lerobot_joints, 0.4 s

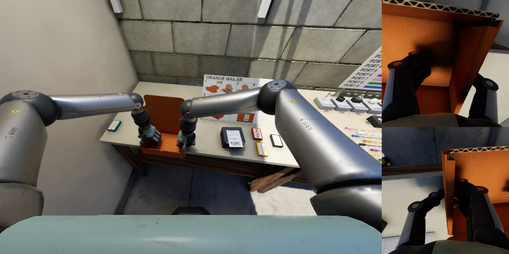R joints 87 6 -113 86 -61 -6 86, 513 29 836, 9 7 -99, 11 99 8, 5, tips 0 -9 144, 23 14 146, 0 14 146, -23 13 146. L joints 87 36 -115 86 -64 -1 44, 549 246 821, 0 1 -100, 12 99 1, 61, tips 0 40 145, 23 -39 147, 0 -38 147, -23 -38 147. Torso joints 774. Base. Head 0 52. Camera 128 1 1494, 62 0 -79, 0 -100 0
{"right_j1.pos": 87.1, "right_j2.pos": 6.0, "right_j3.pos": -113.3, "right_j4.pos": 85.7, "right_j5.pos": -61.2, "right_j6.pos": -5.6, "right_j7.pos": 86.3, "right_grip.pos": 4, "right_thumb_x.pos": 0.0, "right_thumb_y.pos": -8.7, "right_thumb_z.pos": 143.6, "right_index_x.pos": 23.0, "right_index_y.pos": 14.0, "right_index_z.pos": 145.8, "right_middle_x.pos": 0.0, "right_middle_y.pos": 13.7, "right_middle_z.pos": 145.7, "right_ring_x.pos": -23.0, "right_ring_y.pos": 12.8, "right_ring_z.pos": 145.7, "left_j1.pos": 86.9, "left_j2.pos": 36.0, "left_j3.pos": -114.8, "left_j4.pos": 86.1, "left_j5.pos": -63.7, "left_j6.pos": -1.2, "left_j7.pos": 43.8, "left_grip.pos": 48, "left_thumb_x.pos": 0.0, "left_thumb_y.pos": 40.2, "left_thumb_z.pos": 144.6, "left_index_x.pos": 23.0, "left_index_y.pos": -39.5, "left_index_z.pos": 146.8, "left_middle_x.pos": 0.0, "left_middle_y.pos": -38.5, "left_middle_z.pos": 146.6, "left_ring_x.pos": -23.0, "left_ring_y.pos": -38.4, "left_ring_z.pos": 146.7, "t1.pos": 774.3, "forward.pos": 0.0, "left.pos": 0.0, "turn_left.pos": 0.0, "pan.pos": 0.0, "tilt.pos": 51.7}

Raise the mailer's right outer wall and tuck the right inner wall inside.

{"right_j1.pos": 81.0, "right_j2.pos": 26.0, "right_j3.pos": -115.4, "right_j4.pos": 103.4, "right_j5.pos": -30.3, "right_j6.pos": -21.3, "right_j7.pos": 69.6, "right_grip.pos": 0, "right_thumb_x.pos": 0.0, "right_thumb_y.pos": 0.5, "right_thumb_z.pos": 139.3, "right_index_x.pos": 23.0, "right_index_y.pos": 8.3, "right_index_z.pos": 143.7, "right_middle_x.pos": 0.0, "right_middle_y.pos": 9.1, "right_middle_z.pos": 144.1, "right_ring_x.pos": -23.0, "right_ring_y.pos": 6.5, "right_ring_z.pos": 143.2, "left_j1.pos": 86.0, "left_j2.pos": 34.5, "left_j3.pos": -115.7, "left_j4.pos": 84.9, "left_j5.pos": -63.9, "left_j6.pos": -2.6, "left_j7.pos": 44.3, "left_grip.pos": 50, "left_thumb_x.pos": 0.0, "left_thumb_y.pos": 40.4, "left_thumb_z.pos": 144.4, "left_index_x.pos": 23.0, "left_index_y.pos": -28.8, "left_index_z.pos": 145.7, "left_middle_x.pos": 0.0, "left_middle_y.pos": -40.9, "left_middle_z.pos": 146.9, "left_ring_x.pos": -23.0, "left_ring_y.pos": -45.1, "left_ring_z.pos": 148.2, "t1.pos": 773.2, "forward.pos": 0.0, "left.pos": -0.1, "turn_left.pos": 0.0, "pan.pos": 0.0, "tilt.pos": 51.7}
